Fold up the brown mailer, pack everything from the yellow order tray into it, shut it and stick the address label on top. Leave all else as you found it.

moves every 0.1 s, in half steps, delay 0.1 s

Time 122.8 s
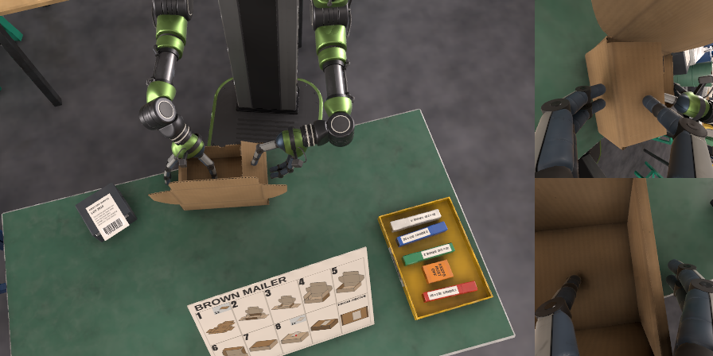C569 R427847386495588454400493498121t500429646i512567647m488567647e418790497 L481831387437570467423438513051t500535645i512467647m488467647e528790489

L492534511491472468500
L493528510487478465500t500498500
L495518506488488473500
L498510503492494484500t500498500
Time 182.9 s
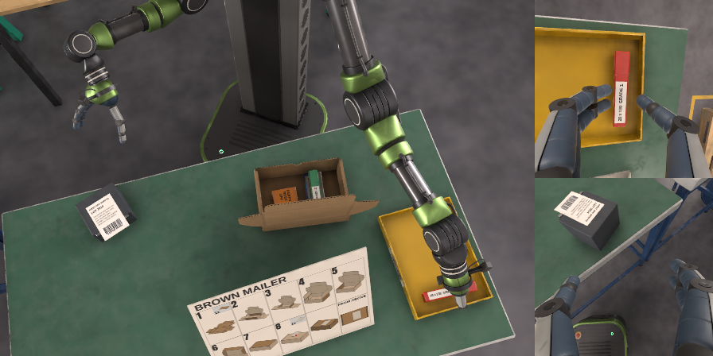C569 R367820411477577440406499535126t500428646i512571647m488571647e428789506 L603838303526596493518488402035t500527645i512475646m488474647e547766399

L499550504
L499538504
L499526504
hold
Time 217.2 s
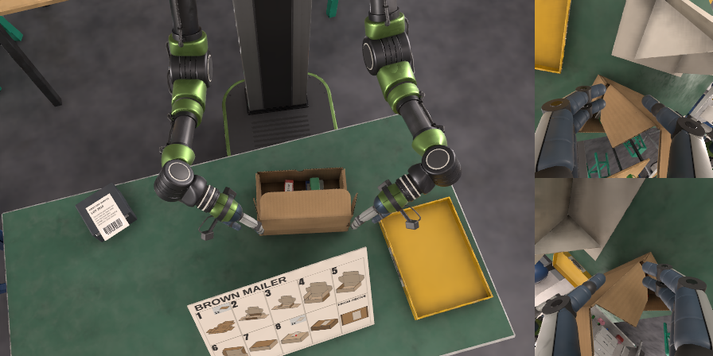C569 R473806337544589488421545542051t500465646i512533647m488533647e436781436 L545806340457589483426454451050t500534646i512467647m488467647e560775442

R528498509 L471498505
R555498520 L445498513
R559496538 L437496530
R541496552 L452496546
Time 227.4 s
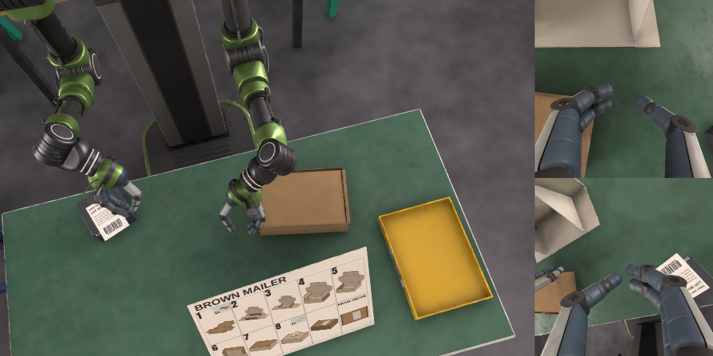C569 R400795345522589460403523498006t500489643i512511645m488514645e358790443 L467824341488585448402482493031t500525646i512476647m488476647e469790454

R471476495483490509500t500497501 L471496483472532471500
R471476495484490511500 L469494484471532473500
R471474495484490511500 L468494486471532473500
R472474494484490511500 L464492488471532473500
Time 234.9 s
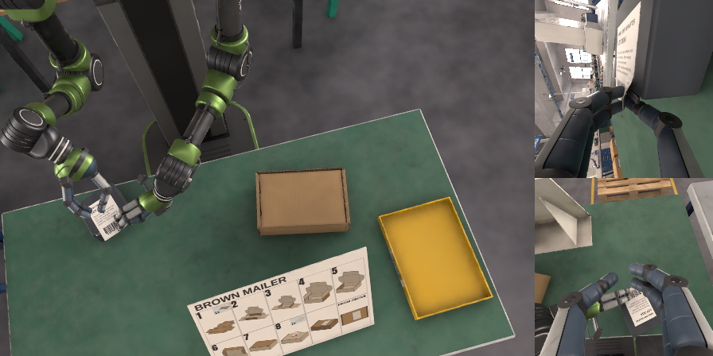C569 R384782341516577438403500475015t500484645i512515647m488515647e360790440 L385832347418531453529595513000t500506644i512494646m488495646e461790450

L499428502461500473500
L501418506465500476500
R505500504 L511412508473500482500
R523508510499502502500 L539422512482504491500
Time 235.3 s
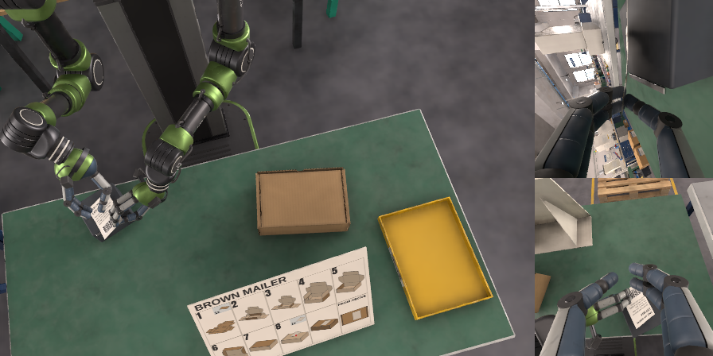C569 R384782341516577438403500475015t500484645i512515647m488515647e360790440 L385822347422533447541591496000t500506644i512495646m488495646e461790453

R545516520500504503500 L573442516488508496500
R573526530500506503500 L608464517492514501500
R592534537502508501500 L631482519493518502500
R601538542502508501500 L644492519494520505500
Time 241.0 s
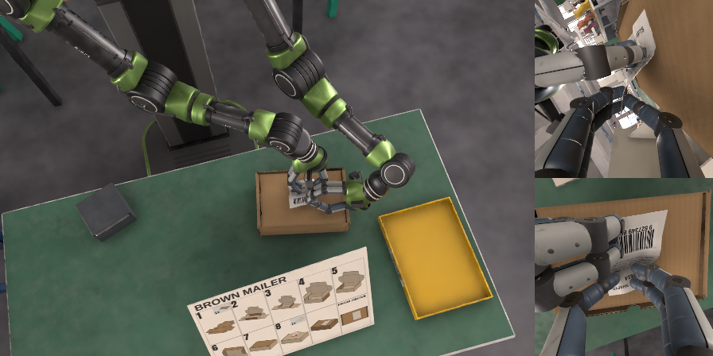C569 R510830371492597475400492498013t500486644i512518647m488515647e415769414 L514822359402517497516586451000t500507644i512495646m488495646e505774426

Rt500495502 L496498502t500491496i500509496m500509496
Rt500494503i500494499 Lt500500501i500501500m500501500
Ri500493499 L506500502t500501500i500498500m500499500
Rt500494503 L520504503t500503500i500497500m500498500
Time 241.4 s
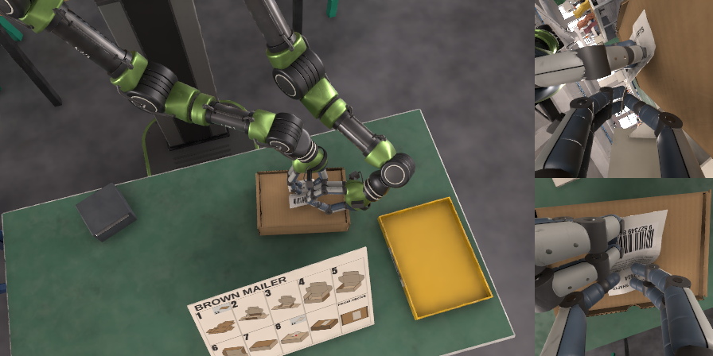C569 R510830371492597475400492498013t500486645i512518647m488515647e415770414 L514821359402517497516586451000t500508644i512495646m488494647e505774426

R493514500t500493503i500493499 L535506504t500504499i500496499m500497499
Ri500495499 L548506504t500509500i500490500m500491499
Ri500498499 L564502508t500510500i500490500m500490500
Ri500502500 L576494513t500510501i500492501
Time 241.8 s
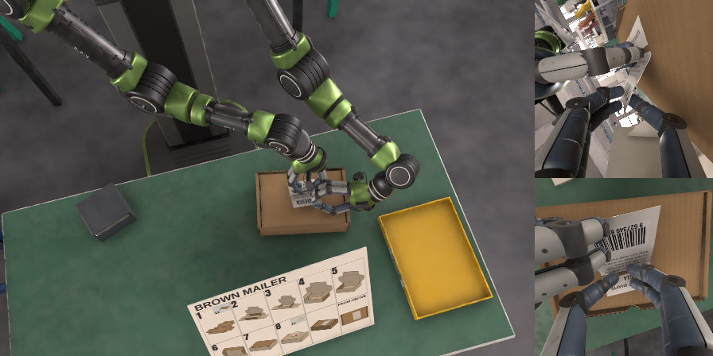C569 R509830371493597475400492498013t500483646i512511646m488514646e415770414 L519823359401517498516586451010t500515645i512488646m488488646e512769423

Rt500496501i500504501m500502501 L580478523t500507501
L579458538t500504500
Rt500498500 L573438553
Rt500500501 L559422565t500498499
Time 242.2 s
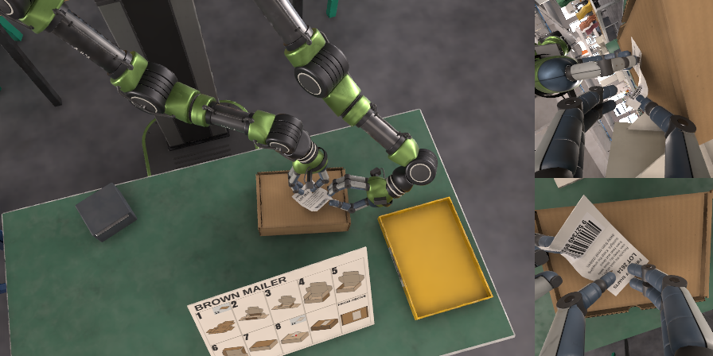C569 R510830370493597475400493498017t500480647i512514647m488515647e415770414 L530821362401516498515586451027t500526647i512483647m488482646e519763421

Rt500502500 L540428560t500495498
L523450540t500493498
Rt500501500 L507476520t500494499
Lt500496500
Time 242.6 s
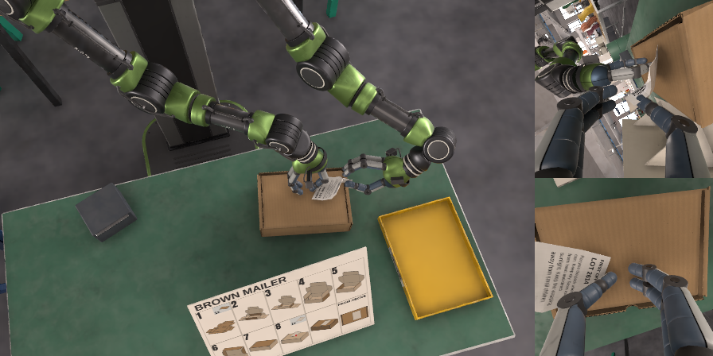C569 R510830371493597475400492498016t500482646i512515647m488515647e415770414 L538810372402518497517586451023t500523645i512483647m488482646e519766428

Rt500501500 Lt500497500
Rt500501500
hold
Rt500502500
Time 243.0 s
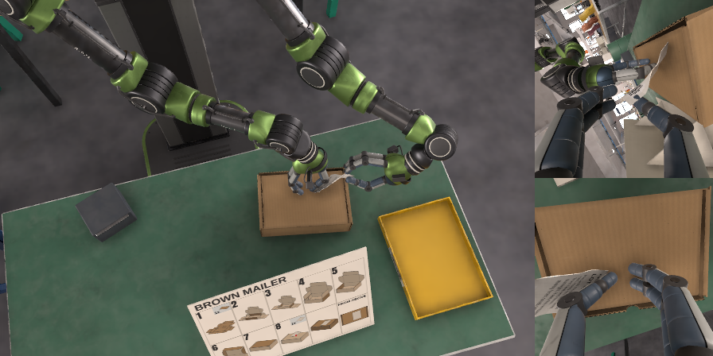C569 R510830371493597475400492498016t500482646i512515647m488515647e415770414 L538809372401517498516586451020t500519645i512483647m488482646e519767428

Lt500500501
L496496502
Lt500501501
hold
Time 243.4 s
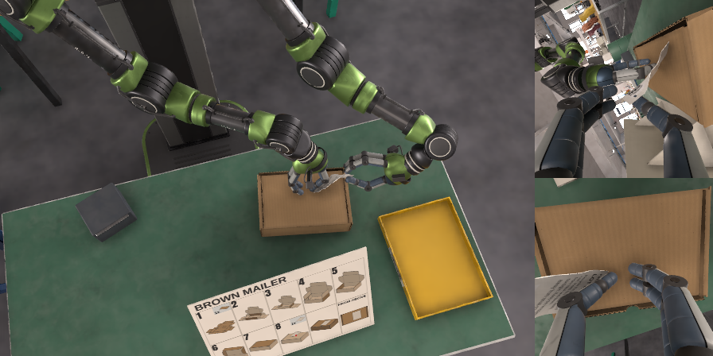C569 R510830371493597475400492498015t500482646i512515647m488515647e415770414 L538809372401517498516586451020t500519645i512483647m488482646e519767428

Rt500503500 L497498500
Lt500501500
hold
hold
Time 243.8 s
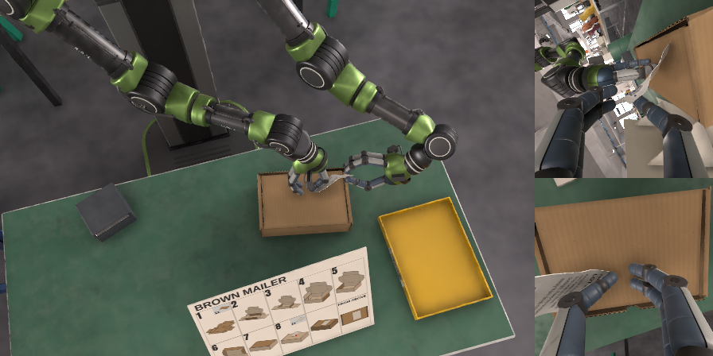C569 R510830371493597475400492498015t500483646i512515647m488515647e415770414 L538809372401517498516586451021t500520646i512483647m488482646e519767428

hold
Rt500502499 L496498502
L490500503
L483504502
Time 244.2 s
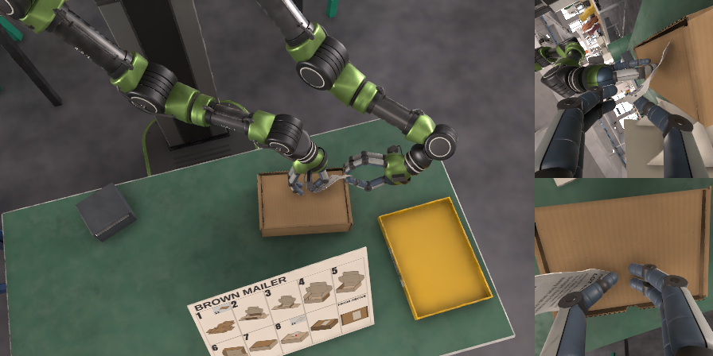C569 R510830371493597475400492498014t500484645i512515647m488515647e415770414 L538809372401517498516586451021t500521646i512483647m488482646e519767428

L478508503t500500499
L478508503
R492508501500500503500 L483506502
Rt500500501
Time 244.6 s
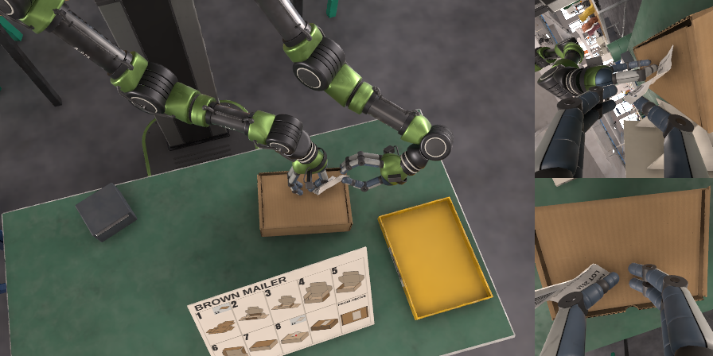C569 R510830371493597475400492498013t500485645i512515647m488514646e415770414 L536810372401517498516586451021t500520645i512483647m488482646e517769429

hold
Rm500502501
Rt500499501 Lt500500501
hold
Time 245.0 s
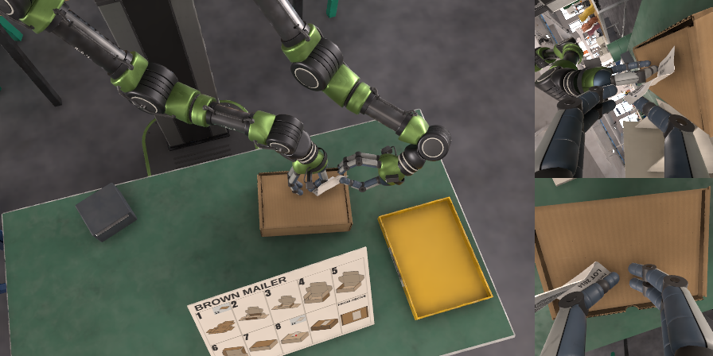C569 R510830371492597476400492498012t500485645i512515647m488515646e415770414 L535811372401517498516586451021t500520645i512483647m488482646e516769429

R486502502
R476490502t500498501m500502501
R459478501
R442468501m500499500
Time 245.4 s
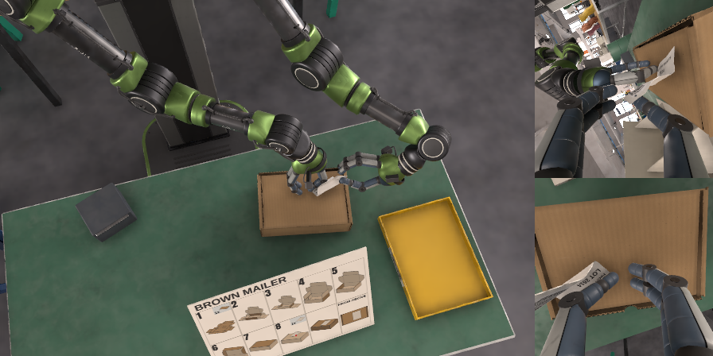C569 R509830371492597476400491498014t500484646i512515647m488516647e414770414 L535811372401517498516586451021t500521646i512483647m488482646e516769429

R429464501
R420466502
R432472503
R456482502
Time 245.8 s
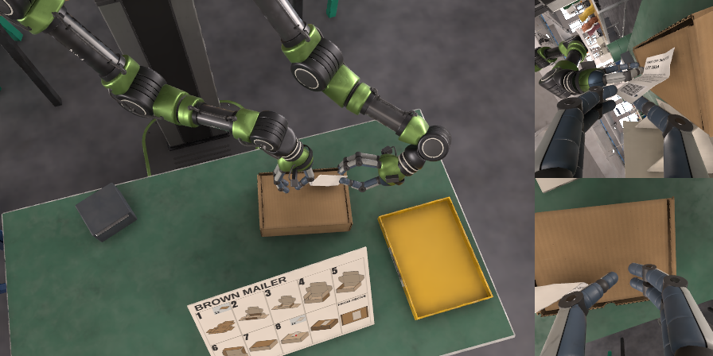C569 R499825370492597476400491498015t500483646i512515647m488515647e405777416 L535811372401517498516586451021t500520646i512483647m488482646e516770429

R479492501
hold
Lt500500499
hold
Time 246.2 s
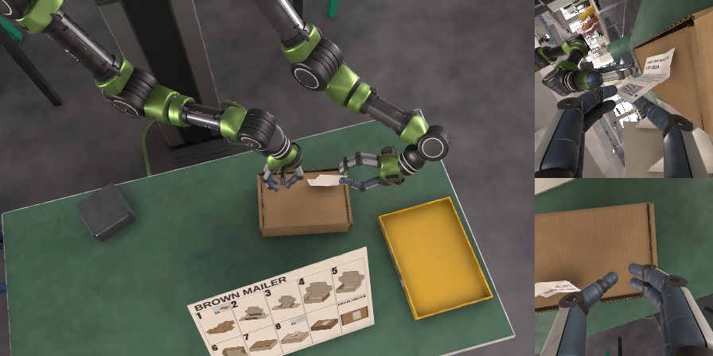C569 R493823371492597476400491498015t500483646i512515647m488515647e401779417 L535811372401517498516586451021t500520646i512483647m488482646e516769429

hold
hold
L491504488505498494500
L484512475510496487500
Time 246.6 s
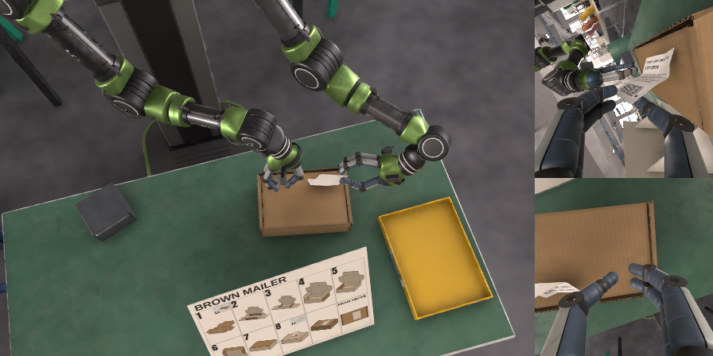C569 R493823371491597476400491498015t500483646i512515647m488515647e401779417 L535811372401517498516586451021t500520645i512483647m488482646e516769429

L479518464515496481500t500501501
L477522460517494478500
L477524460518494476500
L479524464517494478500
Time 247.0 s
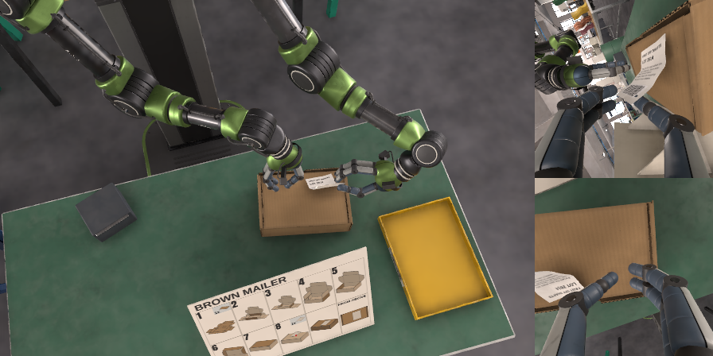C569 R493823371491597476400491498015t500483646i512515647m488515647e401779417 L532814367404527497526587459022t500521646i512483647m488482646e512771427

L485518476512496484500
Lt500499500
hold
R499498502
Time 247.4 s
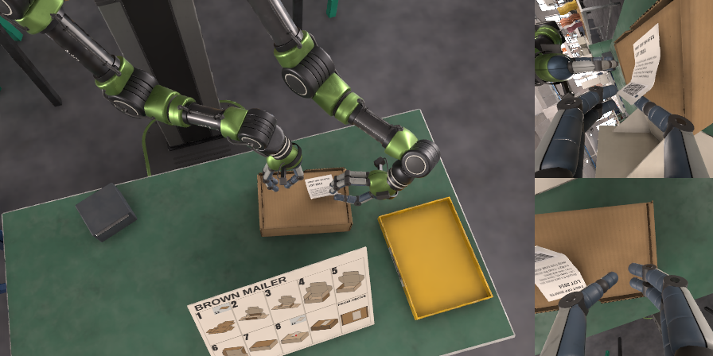C569 R493823371491597476400491498015t500483646i512515647m488515647e401779417 L530818363406535497534587465022t500521646i512483647m488482646e510771425

hold
hold
L492506491513502492500
L486516482527502485500
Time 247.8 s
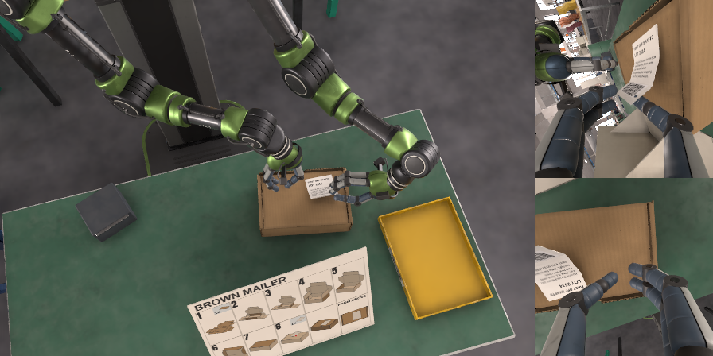C569 R493823371491597476400491498015t500483646i512515647m488515647e401779417 L530818363407535497534587465021t500521646i512483647m488482646e510771425

L481522475536504479500
L479526474539502479500
L480524477537502478500
L482522481533502480500
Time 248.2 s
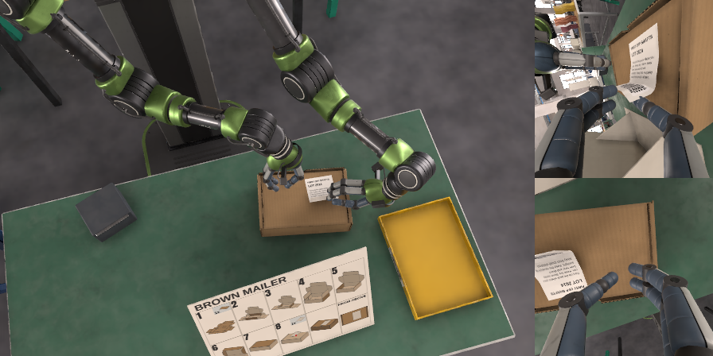C569 R493823371491597476400491498015t500483646i512515647m488515647e401779417 L528822359411544506543589482021t500520646i512483647m488482646e509768418

L487514490524502485500t500500499
hold
L494502501
hold
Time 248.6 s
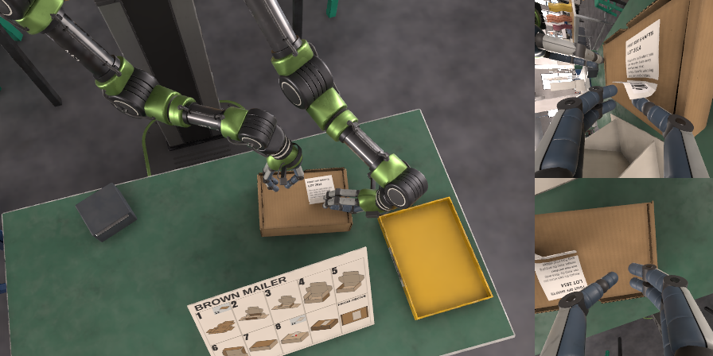C569 R493823371491597476400491498015t500483646i512515647m488515647e401779417 L527824357414550513549587493020t500519645i512483647m488482646e509766415

Lt500501501
hold
R503498502498492499500t500493500i500508500m500507500 L496498502500498500500
R513498502494480498500m500508500 L497498500500496500500t500502501
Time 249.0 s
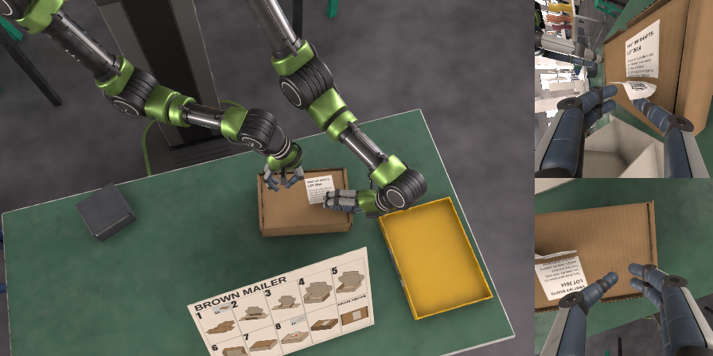C569 R494823371491597476400491498015t500483646i512515647m488515647e401779417 L527825357414550513549587493020t500519645i512483647m488482646e509766415

R522500504490468497500i500507500 L497496498500494500500
R526500505488462496500 L497496498500494500500
R528500506488458496500 L498496496500494500500
R529500505488458496500 L498496496500494500500
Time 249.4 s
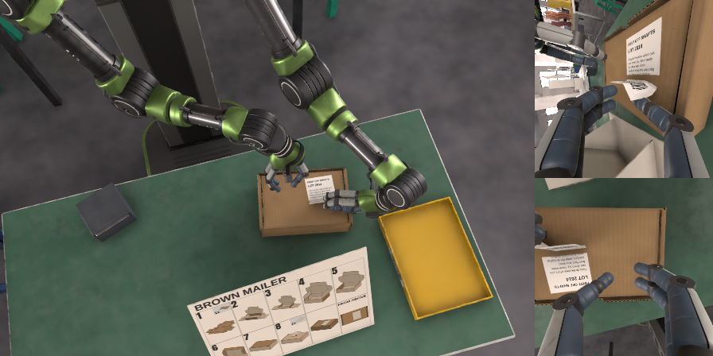C569 R497823371496596471402491484029t500477646i512523647m488523647e402779417 L527824356414550511550587494022t500521646i512483647m488482646e509766415

R529500505488458496500 L498496496498494499500
R529500505488458496500 L498494496498494499500
R529500505488458496500 L500496497500494500500
R529500505488458496500 L500496497500494500500
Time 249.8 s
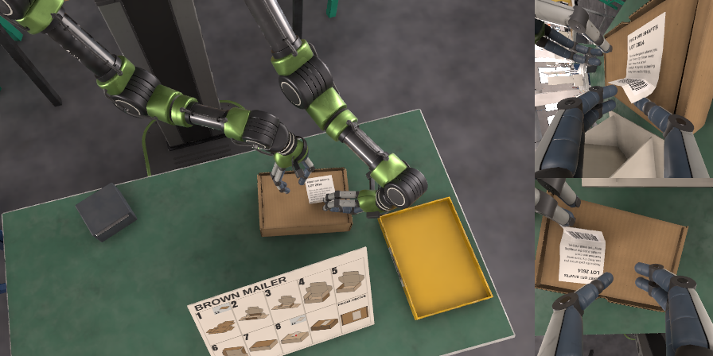C569 R503823371507593464409491459030t500476646i512523647m488523647e403778417 L527824355414550508550586496022t500521646i512483647m488482646e508766415

R529500505486458495500 L500496497500494500500t500499500
R529498505486458495500 L498496496500494500500
R528502503488458493500
R529506502488456493500
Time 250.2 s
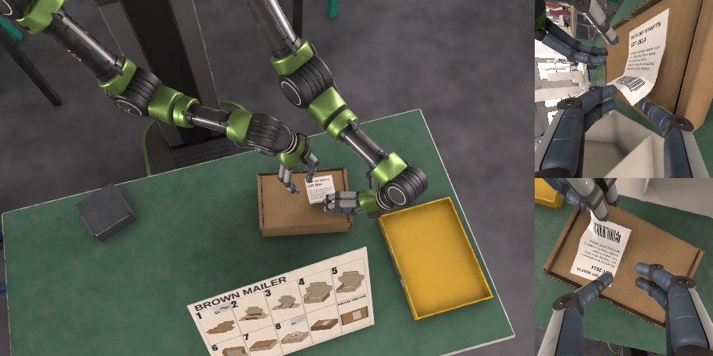C569 R507824372517590460419489442030t500476646i512523647m488523647e404778416 L527824355413550505550587498022t500521646i512482647m488482646e509766416

R529510502487456490500 L498496499498498499500
R530512503487456490500
R530512503488456489500 Lt500498499
R529512505488456489500
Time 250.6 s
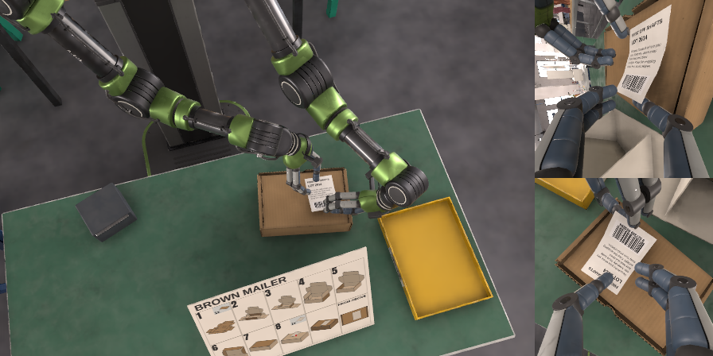C569 R513825372531586460436488424030t500476646i512523647m488523647e405777415 L527824354414550504550587498021t500521646i512482647m488482646e509767416

R523510503490464490500 Lt500499500
R513504502493476492500
hold
hold
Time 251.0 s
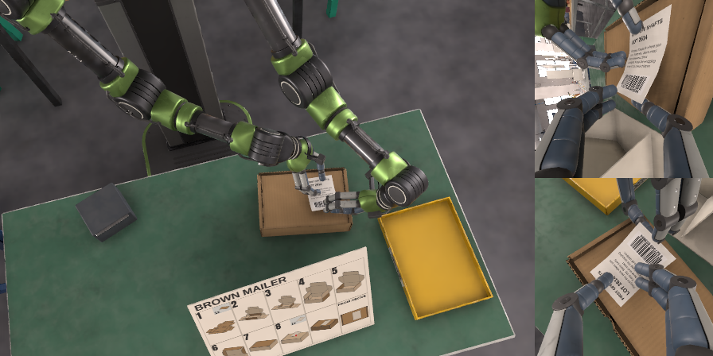C569 R518827372544582463452486413030t500476646i512523647m488523647e406776413 L527824354414550503550587498020t500519646i512482647m488482646e508767416

R498500503500500500500
hold
hold
R503508500
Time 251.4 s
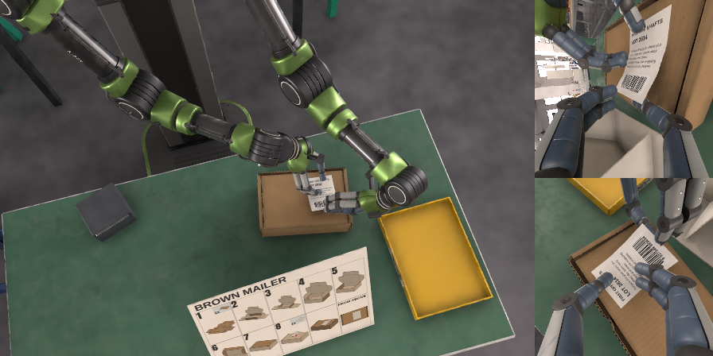C569 R518827372545582463454486413030t500476646i512523647m488523647e406776413 L527824354414550503550587498020t500519646i512482647m488482646e508767416

R507520500
R507526500
R502526501
R499516502
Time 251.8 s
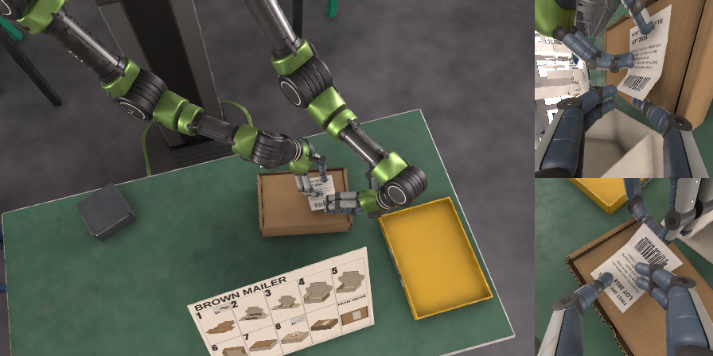C569 R520830372545582463453486413029t500477646i512523647m488523647e408775413 L527824354414550503550587498020t500519646i512482647m488482646e508767416

R496516502t500499500 L500498500
Rt500498500m500499500 L509500492
L518500483
L529500472
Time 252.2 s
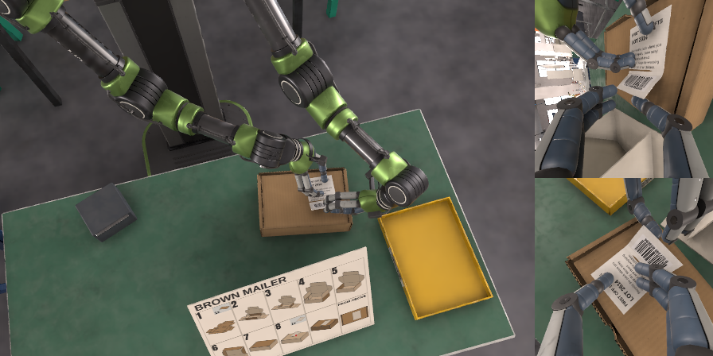C569 R520830372545581463453486413029t500477645i512523647m488524646e408774413 L527824354414550503550587498020t500519646i512482647m488482646e509766415

Rt500497500 L534498468
L527496475
hold
Rt500497501m500499501
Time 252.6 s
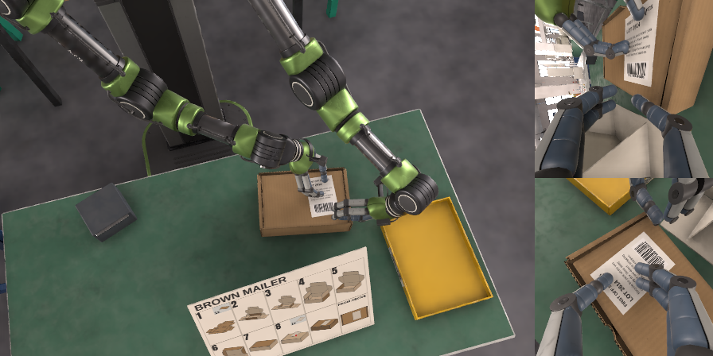C569 R520830372545581463453486413030t500476645i512523647m488523646e408774413 L532824349413550504550587498020t500519646i512482647m488482646e516755408

hold
Rt500500501i500498499m500499500 L499498502
Rt500504500i500495499m500497500
R496508502t500506498i500495498m500495499 L508494506500494500500t500508500i500491500m500492500
R494500501t500505499 L526486515500480500500t500516500i500483500m500484500
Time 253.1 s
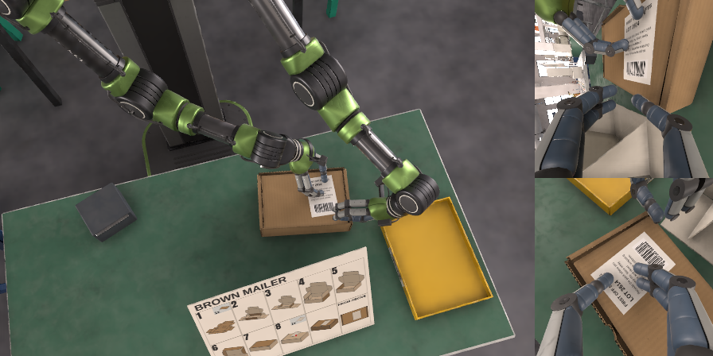C569 R520830372545581463453486413027t500478645i512520646m488524646e408774413 L533824349414550503550587498021t500520646i512482647m488482646e516756408

R496490502502502501500t500502500i500499500m500496500 L545478524500470500500m500485500
R497480500503504502500t500495502i500505502m500500502 L556472532500464500500
R498498503500500500500 L495498504500502500500
Ri500504501m500502501 L475506493
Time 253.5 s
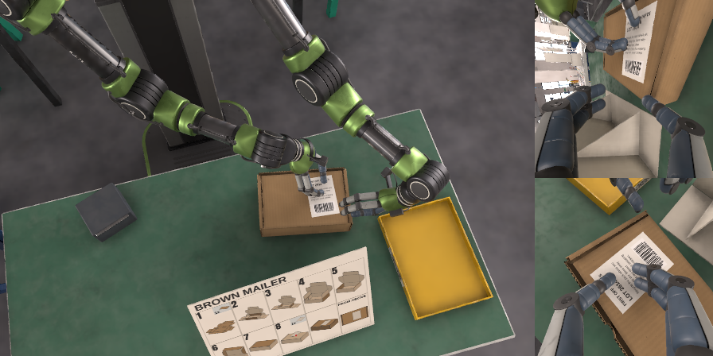C569 R520829372543582463453486413025t500479645i512521646m488522647e408775413 L540821352414550490550586506051t500535646i512466647m488466646e517760414

Rt500498500 L464510485500518500500
hold
Rm500501500
hold
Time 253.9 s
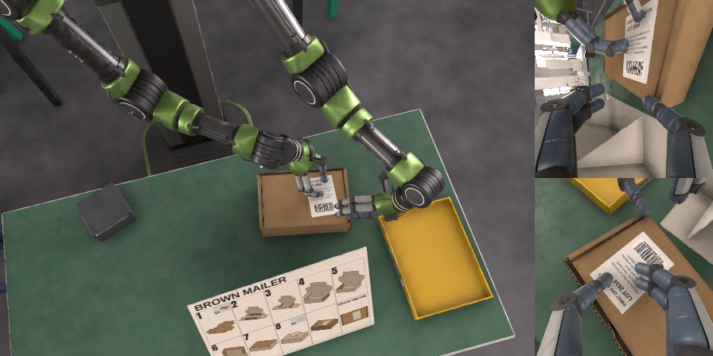C569 R519830372544582463453486413030t500476645i512523647m488522646e408775413 L536822350414550497550586502053t500535646i512465647m488466646e516758411

R498498503 L504496508500496500500
R496496505 L509492512500492500500
R496490502m500501500 L522484517500482500500
R497482498503504500500 L536478525500474500500
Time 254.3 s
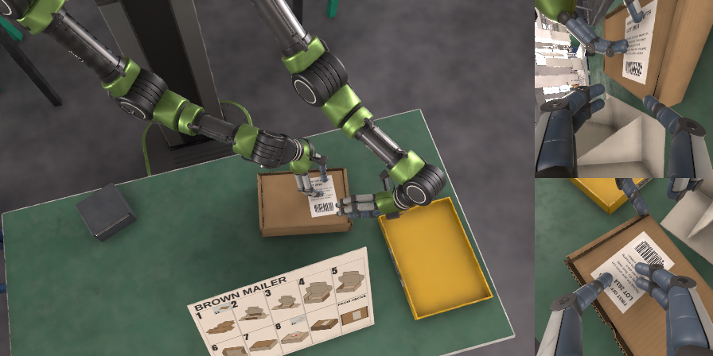C569 R519830372544582463453485413030t500476645i512523647m488523647e407775413 L537822351414550495550587503053t500535646i512465647m488466646e516759412

R501478486503516502500 L551472532500470500500
R506480472506530505500 L557472538500472500500
R512486461510542507500m500499500 L561472539500474500500
R512490454511546508500 L560472540500476500500
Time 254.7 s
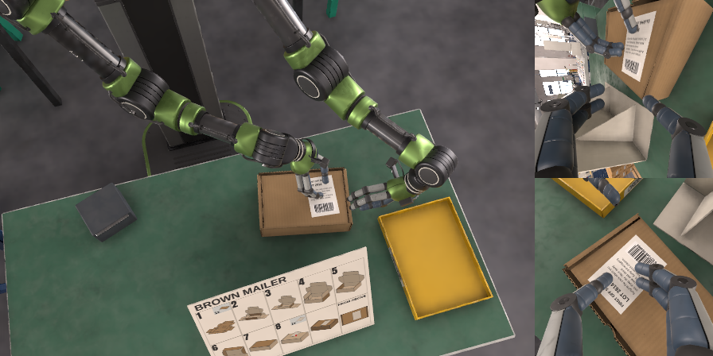C569 R520827369539583461445487417031t500476645i512523647m488524647e409774412 L546818355416550481549586511053t500535646i512465647m488466646e518762418

R511490456511548508500 L560474540500478500500
R509492459511548508500 L555474540500482500500
R507494468511550506500 L548478539500484500500
R506498472510550503500 L543480540500486500500
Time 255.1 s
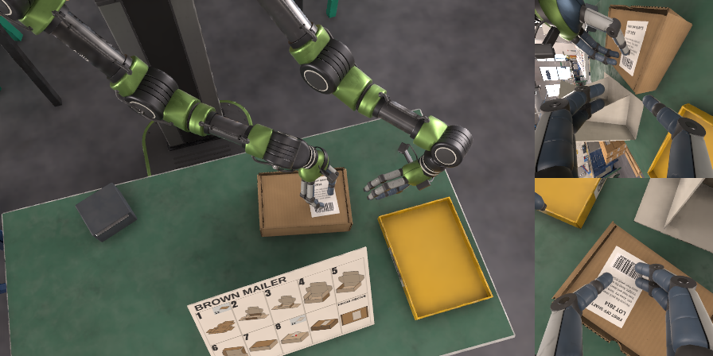C569 R522826362523588458426488434030t500476645i512523647m488523647e415768409 L556814361419550471547586517053t500535646i512465647m488466646e521762423

R505500474510548503500 L540482540500488500500
R505500474510548503500 L538482539500488500500
R504504475510544503500 L536484535500490500500
R503510480509538502500 L531486529500492500500
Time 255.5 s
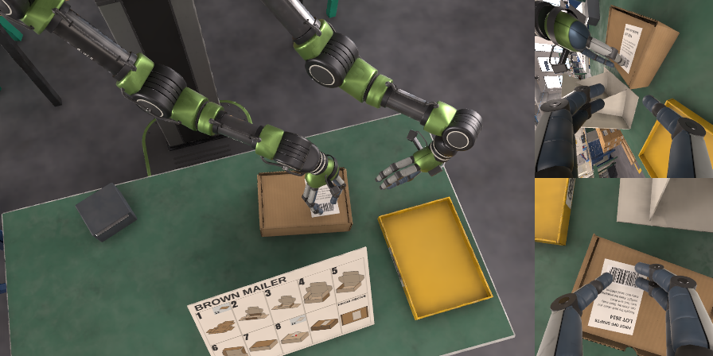C569 R523827357510591459410490457030t500476645i512523647m488523647e422762407 L563811367421550465546587520053t500535646i512465647m488466646e524762427

R501516486506526502500 L521490521500494500500
R499520492
R497516500
R494510511
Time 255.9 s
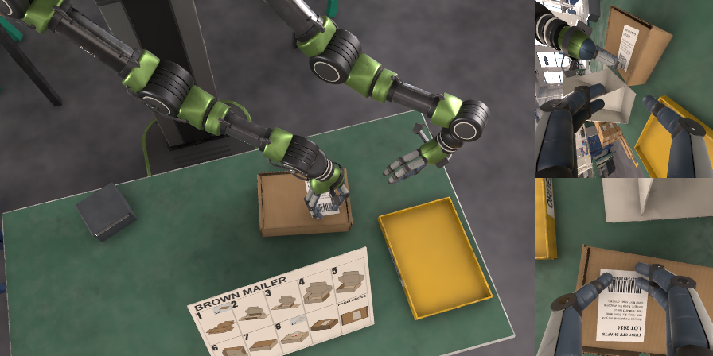C569 R524829355503592461405490470030t500476645i512523647m488523647e428754405 L567810370422550462545587522053t500535646i512465647m488466646e526761429

R489508527
R486510548500500500500t500499501
R486510562
R483510568t500498501
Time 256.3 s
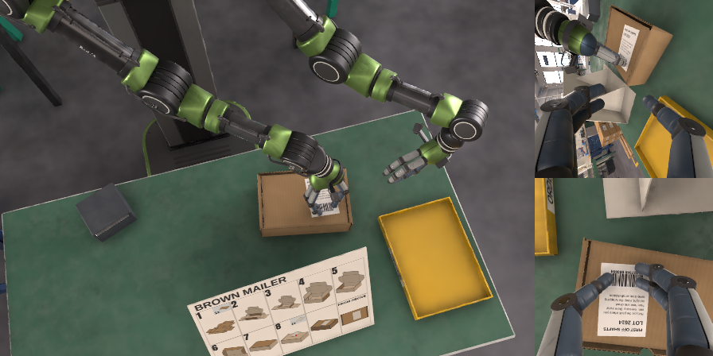C569 R523830360503592461405491470029t500477645i512523647m488523646e425758408 L567810370422550462545587522053t500535646i512465647m488466646e526761429

R482510569m500501501
R482510569t500497501
R482512569
R482512569t500497501
